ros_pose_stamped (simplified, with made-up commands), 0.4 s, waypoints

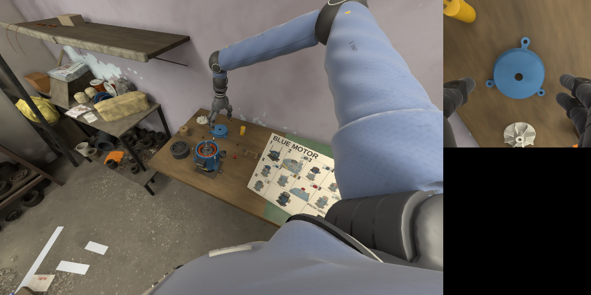R 839 -278 92, 0 0 -100, -35 94 0, 122, tips 0 -73 177, 15 71 178, -15 71 178. Base. Head -20 49. Camera 132 -33 712, 61 -22 -76, -34 -94 0
pose: {position: {x: 0.8389, y: -0.2783, z: 0.0923}, orientation: {x: 0.179, y: -0.984, z: 0.000, w: 0.001}}
gripper: {position: 0.1216}
thumb: {thumb_x: 0.0000, thumb_y: -0.0731, thumb_z: 0.1767}
index: {index_x: 0.0152, index_y: 0.0711, index_z: 0.1779}
middle: {middle_x: -0.0152, middle_y: 0.0710, middle_z: 0.1779}
base: {forward: 0.0000, left: 0.0000, turn_left: 0.000}
head: {pan: -0.345, tilt: 0.855}

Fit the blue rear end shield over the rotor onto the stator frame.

pose: {position: {x: 0.8429, y: -0.2751, z: 0.0314}, orientation: {x: 0.172, y: -0.985, z: 0.001, w: -0.002}}
index: {index_x: 0.0152, index_y: 0.0709, index_z: 0.1776}
middle: {middle_x: -0.0152, middle_y: 0.0709, middle_z: 0.1776}
head: {pan: -0.343, tilt: 0.853}
